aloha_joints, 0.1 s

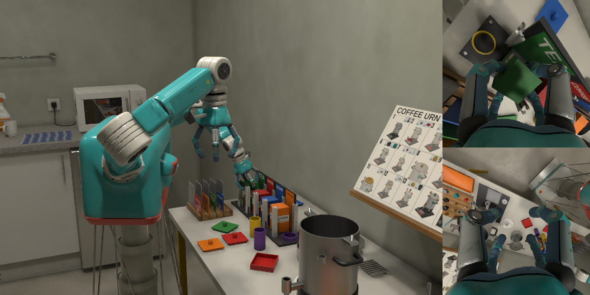R joints 110 99 -69 111 125 -114 -45, 312 -392 477, 0 0 -100, 0 100 0, 60, tips 0 -37 123, 36 0 123, 0 36 123, -36 0 123. L joints 66 85 -85 120 -122 60 82, 442 407 123, 36 14 -92, 87 31 38, 53, tips 0 33 123, 31 0 123, 0 -34 123, -33 0 123. Torso joints 453. Base. Camera 336 -1559 784, -1 97 -24, 100 0 -2
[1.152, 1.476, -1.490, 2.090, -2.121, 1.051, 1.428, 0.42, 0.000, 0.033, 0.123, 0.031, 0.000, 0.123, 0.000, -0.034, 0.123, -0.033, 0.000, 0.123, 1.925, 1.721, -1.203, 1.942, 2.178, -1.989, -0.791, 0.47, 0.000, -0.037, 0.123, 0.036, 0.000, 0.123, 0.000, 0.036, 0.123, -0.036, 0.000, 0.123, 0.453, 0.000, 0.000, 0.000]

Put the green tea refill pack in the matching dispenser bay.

[1.131, 1.460, -1.494, 2.079, -2.150, 1.037, 1.441, 0.30, 0.000, 0.024, 0.120, 0.017, 0.000, 0.119, 0.004, -0.019, 0.119, -0.019, 0.000, 0.119, 1.925, 1.721, -1.203, 1.942, 2.178, -1.989, -0.791, 0.47, 0.000, -0.037, 0.124, 0.037, 0.000, 0.123, 0.000, 0.037, 0.123, -0.036, 0.000, 0.123, 0.453, 0.000, 0.000, 0.000]
